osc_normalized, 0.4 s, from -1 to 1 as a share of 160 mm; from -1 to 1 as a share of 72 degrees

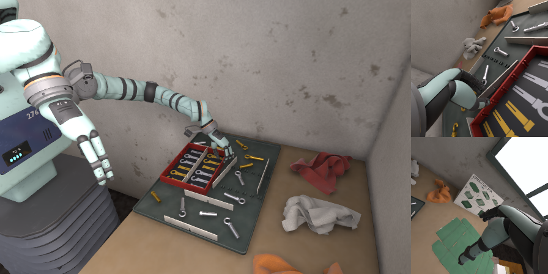R 437 -97 1183, 0 0 -100, 89 -45 0, 81, tips 13 -10 103, 18 89 104, 3 90 105. L 526 358 862, 3 2 -100, -98 22 -2, 17, tips 13 -25 104, 20 -54 105, 5 -54 105. Camera 734 -326 1439, -30 77 -56, 94 34 -4

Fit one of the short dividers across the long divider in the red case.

[0.000, 0.000, 0.000, 0.000, 0.000, 0.000, -1.00, 0.000, 0.000, 0.000, 0.000, 0.000, 0.000, 0.000, 0.000, 0.000, 0.178, 0.141, -0.092, -0.010, 0.020, -0.023, 0.58, 0.000, 0.000, 0.000, 0.000, 0.000, 0.000, 0.000, 0.000, 0.000]
